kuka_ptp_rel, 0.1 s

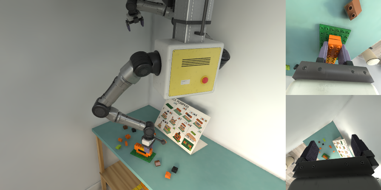R joints 125 -12 -94 55 93 -104 60, 548 118 806, 45 -27 -85, -2 -95 30, 94. L joints 26 37 -119 112 7 -68 -29, 69 164 64, 0 0 -100, -65 76 0, 31. Torso joints 597. Base. Camera -818 513 947, 85 -29 -44, -31 -95 2

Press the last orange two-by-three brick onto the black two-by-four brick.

L: PTP_REL {A1 -0.08, A2 -0.08, A3 0.03, A4 -0.33, A5 -0.01, A6 0.22, A7 -0.02}
L: GRIP(0.0)
